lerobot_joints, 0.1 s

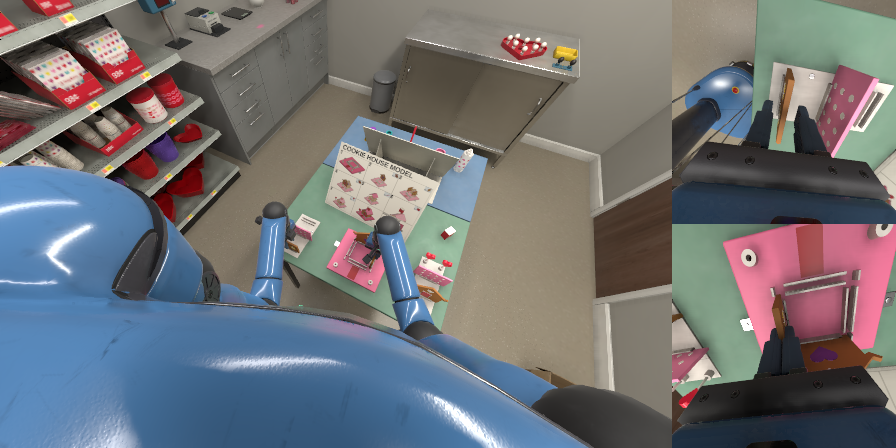R joints -27 10 85 0 -94 37, 451 -27 81, 0 0 -100, 17 99 0, 6. L joints 20 -3 98 0 -95 -120, 396 329 73, 0 0 -100, 98 -17 0, 31. Torso joints 805. Base. Camera 93 21 913, 46 15 -87, 31 -95 0
{"right_j1.pos": -26.9, "right_j2.pos": 9.6, "right_j3.pos": 84.6, "right_j4.pos": 0.1, "right_j5.pos": -94.4, "right_j6.pos": 36.8, "right_grip.pos": 6, "left_j1.pos": 19.7, "left_j2.pos": -3.3, "left_j3.pos": 98.4, "left_j4.pos": -0.1, "left_j5.pos": -95.3, "left_j6.pos": -119.7, "left_grip.pos": 33, "t1.pos": 805.1, "forward.pos": 0.0, "left.pos": 0.0, "turn_left.pos": 0.0}

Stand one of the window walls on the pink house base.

{"right_j1.pos": -26.9, "right_j2.pos": 9.6, "right_j3.pos": 83.1, "right_j4.pos": 0.1, "right_j5.pos": -92.8, "right_j6.pos": 36.7, "right_grip.pos": 0, "left_j1.pos": 19.7, "left_j2.pos": -3.3, "left_j3.pos": 96.0, "left_j4.pos": -0.1, "left_j5.pos": -92.8, "left_j6.pos": -119.6, "left_grip.pos": 33, "t1.pos": 805.1, "forward.pos": 0.0, "left.pos": 0.0, "turn_left.pos": 0.0}
